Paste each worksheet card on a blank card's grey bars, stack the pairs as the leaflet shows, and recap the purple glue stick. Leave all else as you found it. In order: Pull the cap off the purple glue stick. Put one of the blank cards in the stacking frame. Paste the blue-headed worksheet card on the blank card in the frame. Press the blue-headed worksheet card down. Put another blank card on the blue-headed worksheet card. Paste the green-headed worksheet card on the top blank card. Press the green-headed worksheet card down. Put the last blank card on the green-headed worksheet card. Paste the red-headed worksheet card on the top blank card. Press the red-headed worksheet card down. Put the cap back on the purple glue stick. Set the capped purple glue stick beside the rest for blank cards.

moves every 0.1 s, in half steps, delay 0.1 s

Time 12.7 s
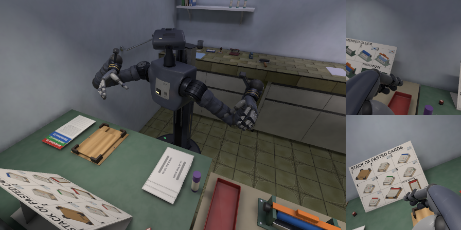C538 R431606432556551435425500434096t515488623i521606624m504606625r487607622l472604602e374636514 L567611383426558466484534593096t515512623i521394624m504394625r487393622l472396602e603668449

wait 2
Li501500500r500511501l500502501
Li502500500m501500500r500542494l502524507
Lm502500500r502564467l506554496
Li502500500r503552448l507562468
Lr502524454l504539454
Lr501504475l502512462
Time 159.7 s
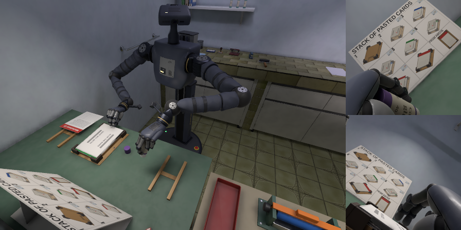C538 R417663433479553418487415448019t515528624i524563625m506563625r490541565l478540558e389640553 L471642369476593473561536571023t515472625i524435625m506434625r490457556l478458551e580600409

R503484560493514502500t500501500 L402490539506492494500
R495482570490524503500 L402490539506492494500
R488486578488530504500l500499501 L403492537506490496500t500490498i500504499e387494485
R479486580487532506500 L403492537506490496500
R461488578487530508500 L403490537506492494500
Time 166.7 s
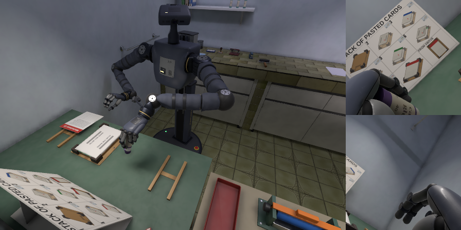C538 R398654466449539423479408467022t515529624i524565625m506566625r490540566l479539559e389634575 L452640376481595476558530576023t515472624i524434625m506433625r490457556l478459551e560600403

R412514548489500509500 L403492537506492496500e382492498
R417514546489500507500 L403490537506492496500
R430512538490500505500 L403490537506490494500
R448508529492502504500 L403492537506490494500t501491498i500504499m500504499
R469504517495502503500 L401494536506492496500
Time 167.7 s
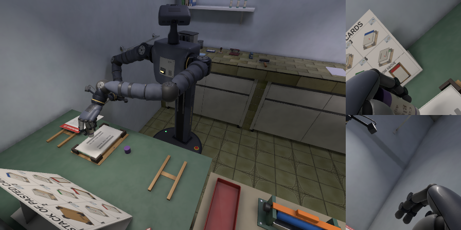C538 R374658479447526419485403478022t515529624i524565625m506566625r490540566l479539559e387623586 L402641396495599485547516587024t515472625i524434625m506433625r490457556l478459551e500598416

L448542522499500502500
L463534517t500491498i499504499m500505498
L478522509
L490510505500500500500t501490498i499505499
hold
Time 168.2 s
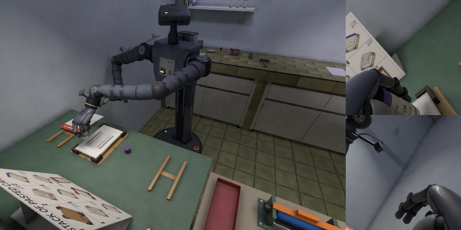C538 R374658479447526420485403478022t515529624i524565625m506566625r490540566l479539559e387623586 L391649401494599485547516587023t515472625i524434625m506433625r490457556l478459551e487602427

Lt501490497
hold
hold
hold
L503498499t500489497m500506498
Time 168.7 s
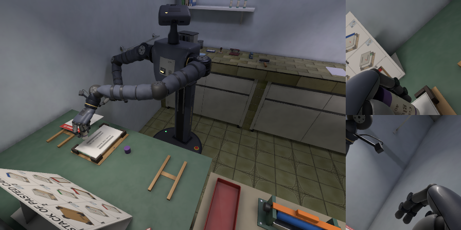C538 R374658479447526420485403478022t515529624i524565625m506566625r490540566l479539559e387623586 L390649401494599485547515587023t515472624i524434625m506433625r490457556l478459551e486603428

Lt501488497i499506498
Lt501487497
L500500500
hold
R499502502499500502500 L500502500m500507498
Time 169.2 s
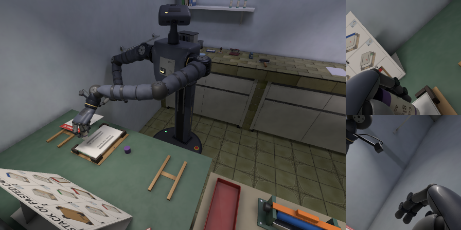C538 R374658479447526420485403478022t515529624i524565625m506566625r490540566l479539559e387623586 L391649401494599485547516587023t515472624i524434625m506433625r490457556l478459551e487602428

R501514504494498504500 L499516502501500503500
R504530506487498506500 L497530501503502503500
R506548508480498510500 L496534499503502503500
R505558510474496514500e517562457 L498530499t501488497m500506498
R502558507476496515500 L499528502
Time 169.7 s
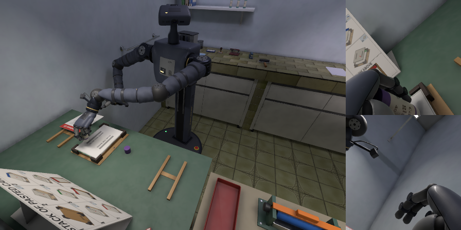C538 R374665481447513416492401489022t515529624i524565625m506566625r490540566l479539559e389629583 L390655401492599487548515587023t515472624i524434625m506433625r490457556l478459551e487606428

R499548497479496512500 L501524504
R490530480487498508500 L508514515
R480512466 L515506530t500489497i499505499e513500487
R477502461 L521506543502500501500e517500482
R480500466t500504500i500497500m500496500 L524504548t501488497e518502483
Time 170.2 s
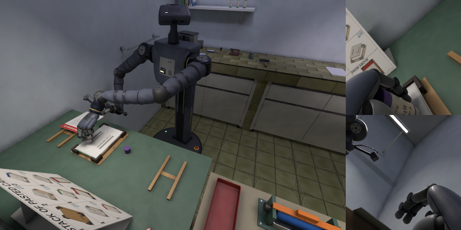C538 R372673476449498414501400502022t515529624i524565625m506566625r490540566l479539559e393642571 L392659405492599487548516587023t515472624i524434625m506433625r490457556l478459551e488608427

R487500481500500500500t500505500i500496500 L524504553
Ri500496500m500496500 L524506553
Rt500504500i500496500m500496500 L522506552
Rt500504500i500496500m500496500 L523504550i499506498
Ri500496500m500496500 L519504542
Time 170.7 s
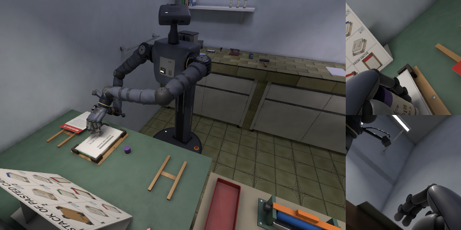C538 R370673473449497414501400503011t515534624i524560625m506560625r490540566l479539559e393643568 L398659419491599487548516587023t515471624i524434625m506433625r490457556l478459551e492609424

Rt500504500i500495500m500495500 L515502530
Rt500504500i500495500m500495500 L509486518
Rt500504500i500495500m500495500 L506472502e500478494
Rt500504500i499495500m500495500 L510474472t501487497i499506499m499507498
Rt500502499i499499499m500499499 L518488441
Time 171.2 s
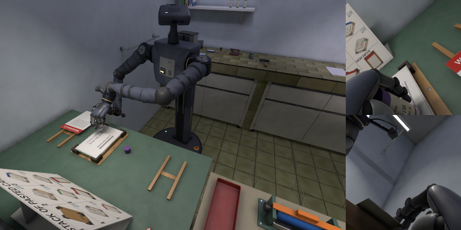C538 R369673473449498414500400503000t515539625i524554626m506554625r490540566l479539559e393643568 L401655424492599487548515587023t515472624i524434625m506433625r490457556l478459551e493608423

Rt501510496i498496498m500497498r500500498l500500499 L526498416
Rt502517493i498494497m499494496r500500497l501500497 L532500401
Rt502518493i498492497m499492496 L532500401t501489497e544492469
Ri498491496r500500497 L528500412t501490498i499505499m501505498
Rr500500497l501500498 L520504435t501491498
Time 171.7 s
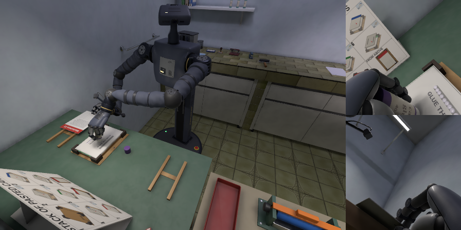C538 R369673473449498414500400503000t515541624i523553625m506553625r490540563l479539557e393643568 L408655400492599488548515587023t515472624i524434625m505433625r490457556l478459551e503606415

R502498501l500500498 L514512458t500492498i500504499
R504486506r500500497l500500498 L507520479m500504498
R508472513l500500498 L504524495t500492498
R508456513r500501497l500501498 L507516517i499503499m500504499
R504444508 L514504532
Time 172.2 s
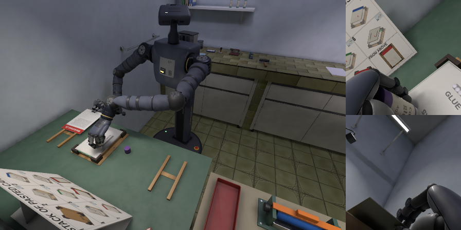C538 R371669474448498414500400502000t515541624i523552625m506553625r490540560l479539554e392641570 L410659392492599488548515587023t515472624i524434625m506433625r490457556l478459551e507608413

R501428496500500500500 L521504543t501490498i499505499m500506499
R503418484503502499500r500501498l500501498 L523504550t501489497m500507498e513500494
R512416464508502496500 L522504552e510500495
R519420445510502495500 L524504553m500506498e508502496
R522430436512504496500i499492497m500491495r499501499l500501499 L522504552
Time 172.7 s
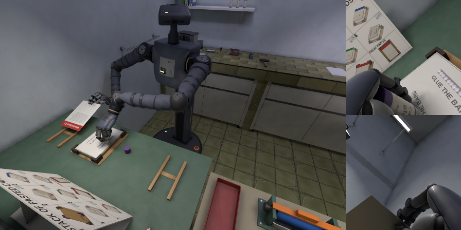C538 R372649469447502415498400499000t515541624i523552625m506553625r490541557l478541551e388631577 L416659404491599487548515587023t515471624i524434625m506433625r490457556l478459551e510609411

R522438436514504496500 L521504549t501491498
R519454450511502498500 L519504542
R513468467507500498500 L516502533
R506484483 L508486520
L506468506
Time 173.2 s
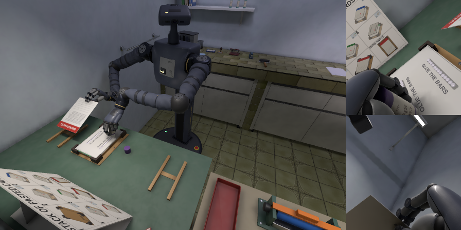C538 R377637456446512417495401489000t515541624i524552625m507553625r490542556l478542551e385629573 L421659415491599487548515587023t515472624i524434625m506433625r490457556l478459551e512610411

L516452495
L534448486e532470481
L551442475e551464475
L565442463497502501500i499504499m500505499e571468471
L575454454495506503500e587476473
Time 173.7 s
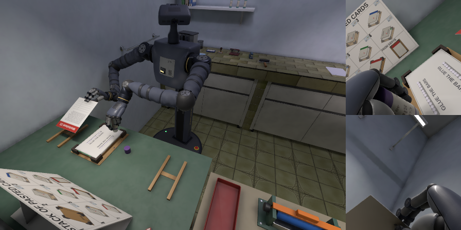C538 R377636456446512417495401489000t515541624i524552625m507553625r490542556l478542551e385629572 L429645411491599487548515587023t515472624i524435625m506433625r490457556l478459551e518604407

L582474445494508504500e605484477
R500498500500502500500 L583490442492508506500t501491498e613490484
L584500440492510506500
L583504437492510506500t501492498m500504498
L583506437492510506500
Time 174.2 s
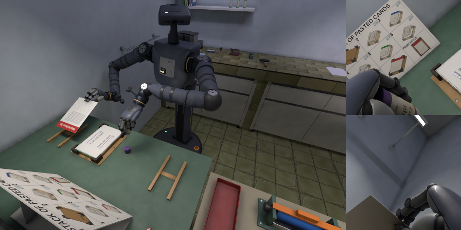C538 R377636456445512417495401489000t515541624i524552625m507553625r490542556l478542551e385629572 L451640395485597481554524581023t515472624i524434625m506433626r490457556l478459551e546600402

L583506437492510506500
L583506437489510507500e613494528
L583504437489510507500t501490498m500505499e607488534
L582504439492510506500
L582506439492510506500
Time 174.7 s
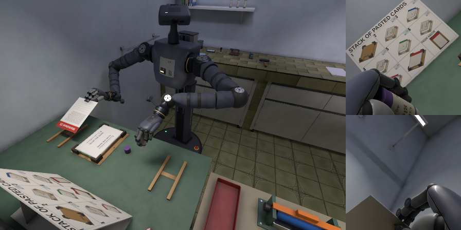C538 R377636456445512417495401489000t515541624i524552625m507553625r490542556l478542551e385629572 L472642378478594474559534573023t515472624i524435625m506433625r490457556l478459551e577600408

L583506437491510508500
L579504440491510508500
L570504448492510506500t501492498m500504498
L554502459494508504500t501493498i499503499
L537502470497504503500
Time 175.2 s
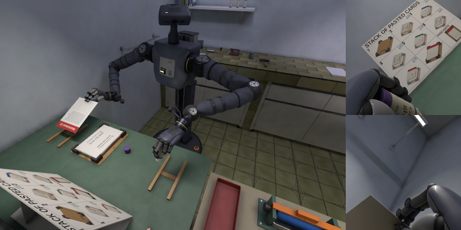C538 R377636456445512417495401489000t515541624i524552625m507553625r490542556l478542551e385629572 L493643362470590470564543564023t515472625i524435625m506433625r490457556l478459551e596597419

L518502485t501492498
L506500496t501489498i499504499m500504499
Lt501487497i499506499m500505499
Lt501486496i499506498m500506498
Lt501488497
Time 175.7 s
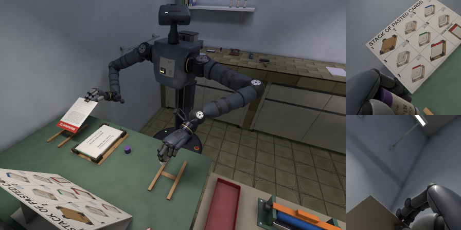C538 R377636456445512417495401489000t515541624i524552625m507553625r490542556l478542551e385629572 L496644359469590469564544563023t515472624i524434625m506433625r490457556l478459551e599597421

Lt500490497m500506498
Li499505499
Rt503516493i497493497m498490494r500501500 L497500501
Lt501488497i499505499
Lt501487497i499506498
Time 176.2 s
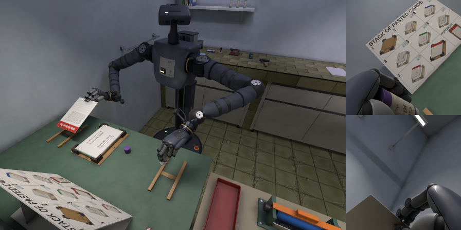C538 R377636456445512417495401489000t515541623i524553625m507553625r490542556l478542551e385629572 L496644359469590469564544563023t515472624i524434625m506433625r490457556l478459551e599597421

hold
Lt501488497
R511502493
R528504480499498504500e501512477
R548508465497498508500t502515494i499491496m499491495e505526460
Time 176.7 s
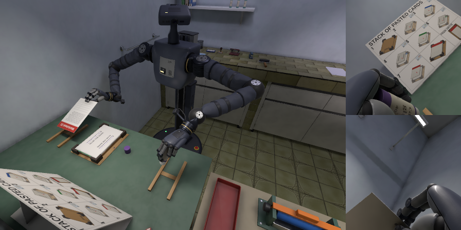C538 R379637455445512417495401489000t515542623i523553625m506553624r490543556l478542551e386630571 L496643359469590469564544563023t515472624i524435625m506433625r490457556l478459551e599597421

R567514451499498510500
R581518441499496510500
R586516438499496510500i498492497
R586516438498496512500
R584516438498496512500e534542425
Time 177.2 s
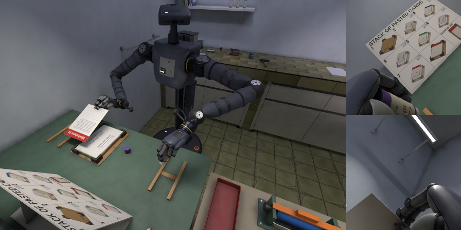C538 R398640440447505416505401491000t515541623i525553625m506553625r490543556l478542551e390641557 L496644359469590469564544563023t515472624i524435625m506433625r490457556l478459551e599597421

R576520445497498509500e532532431
R558524459497498508500
R536530474
R519536487499498502500
R508532496
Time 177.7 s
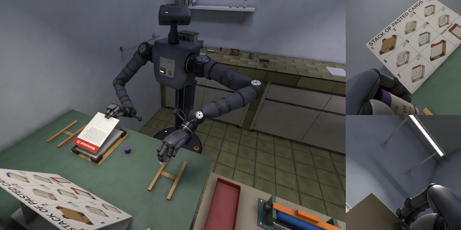C538 R414647429448500415512401493000t515541623i525553625m506553625r490543556l478542551e398650541 L496644359469590469564544563023t515472624i524435625m506433625r490457556l478459551e599597421

R503524499
R502516501
R502514501497500501500
R504512501
R506510500497500501500
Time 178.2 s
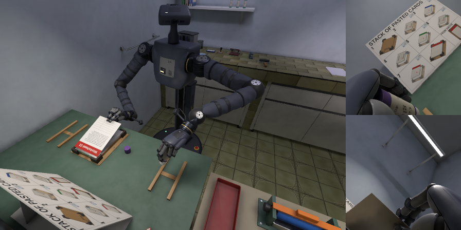C538 R415652428448498414513401494000t515541623i525553625m506553625r490543556l478542551e401652539 L496644359469590469564544563023t515472624i524435625m506433625r490457556l478459551e599597421

R507508498497500501500
R505504497497500501500
R502506501496500499500
R501512503495502496500
R501516503494502494500
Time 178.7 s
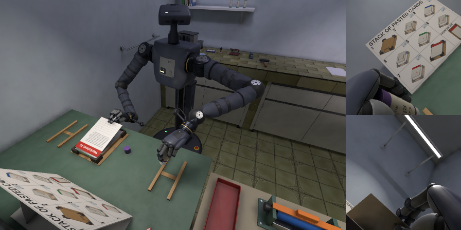C538 R416655428448496415513401497000t515542623i525553625m506553624r490543556l478542551e403653538 L496644359469590469564544563023t515472624i524435625m506433625r490457556l478459551e599597421

R501516503492502493500
R500514500498502493500
R497510497510502491500
R495504496518500489500
R494504498522500491500 Lt500488497i499505499
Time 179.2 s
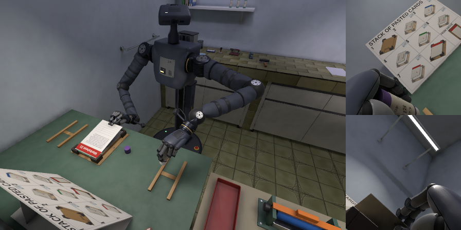C538 R416658428446501416505400496000t515541623i525553625m506553624r490543556l478542551e406656537 L496644359469590469564544563023t515472624i524435625m506433625r490457556l478459551e599597421

R496504499517500493500
R498500499510500497500
R498500499503500499500
hold
hold
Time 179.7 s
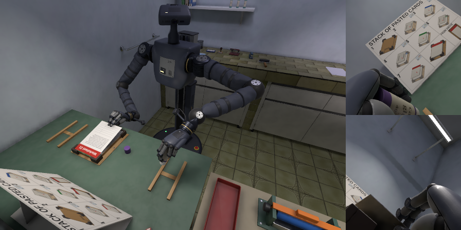C538 R415659427447512416501401486000t516541623i525553625m506552624r490543556l478542551e404655540 L496644359469590469564544563023t515472624i524434625m506433625r490457556l478459551e599597421

R498500499509502492500t501508497i498496498m499496498
R497500497518502483500t499500500i500499500m500499500
R497498497522504480500t500499500i500502500m500502500 Lt500489497i500505499
R496500494522504480500t500498500i501503500m500503500e492496504
R496502492524504479500t500497500i500505500m500504500
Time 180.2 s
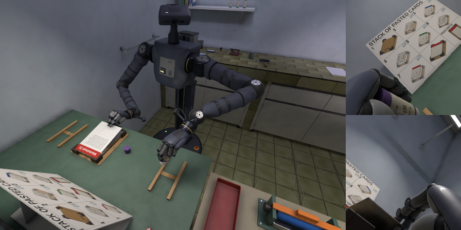C538 R415660427447528420489404474000t515539624i525554625m506553624r490543556l478542551e404655542 L496643359469590469564544563023t515472624i524435625m506433625r490457556l478459551e599597421

R496500494522502478500t500495500i500506500m500506500r500499502l500499501 Li499504499
R497500495522502480500t500495500r500499504l501497503
R499498497519502481500i499503500m500504501l500499504 Lt501490498
R504498508512502489500t500498500r500499506l501499503
R509500518l501499506 Lm499505498
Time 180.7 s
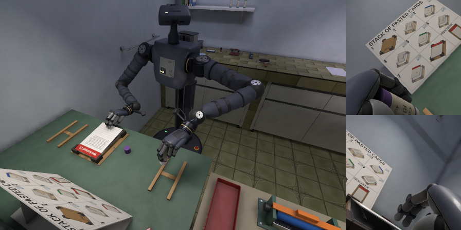C538 R414661426453552428471415457012t515533624i524561625m506560625r490542560l478540554e403654542 L496643359469590469564544563023t515472624i524435625m506433625r490457556l478459551e599597421

R511502523r500499505
R511502523r500499503 Lt501491498
R510506520r500500502e499498510 Lm500504499
R509506516r500500501
R509492518
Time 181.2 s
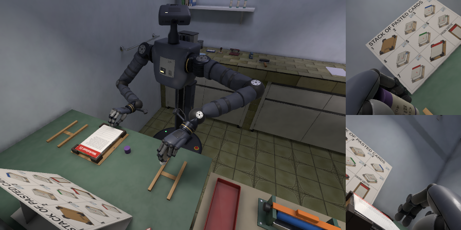C538 R417662432453553429471415456013t515533624i524561625m506561625r490540566l479539559e403654545 L496643359469590469564544563023t515472625i524435625m505433625r490457556l478459551e599597421

R505478516503500499500
R479470493508500494500 Lt500491498i499503499
R450474466514500490500
R432484452517500489500e468464470
R429494448519500487500e469462468
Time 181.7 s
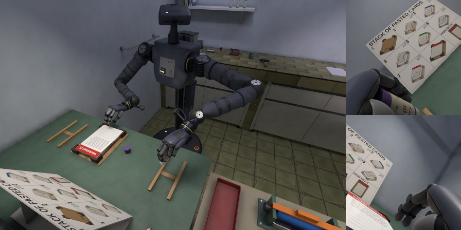C538 R411657429456560433467420450013t515533624i524561625m506561625r490540566l479539559e400651545 L496644359469590469564544563023t515472625i524434625m505433625r490457556l478459551e599597421

R440496459516500491500e475468473
R459498471511500493500
R479498487506500496500 Lt501490497i500504499m500505498
hold
hold
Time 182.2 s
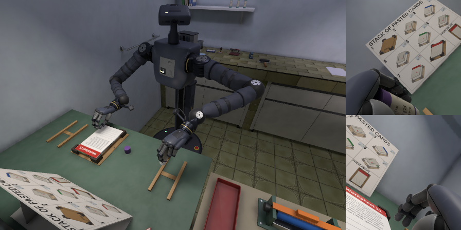C538 R400657421460570440461428442013t515533624i524561625m506561625r490540566l479539559e394644539 L496644359469590469564544563023t515472624i524434625m505433625r490457556l478459551e599597421

Lt500489498i499505499m500506498
R503500499500498500500 Lt500487497i499506499m500507498
R516500491503494499500
R532498481505488497500 Li499506498
R553496469510482497500 Lt501488497m500506498
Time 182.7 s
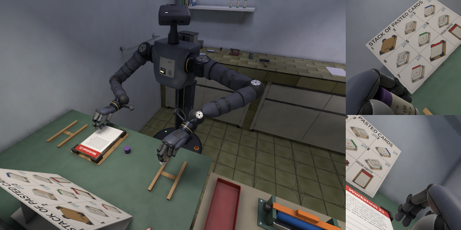C538 R402657420463571440463429440013t515533624i524561625m506561625r490540566l479539559e394644538 L496643359469590469564544563023t514472624i524435625m505433625r490457556l478459551e599597421

R568494462512476496500e502484456 Lt501490497i499505498m500505498
R578494457513472494500e500478449 Lt501491498i499504499
R581494456513470494500e503478446
R575496458513472494500e507480448 Lt501489497
R563498464512478496500e507480454 Lt501488497i499505499m501505498
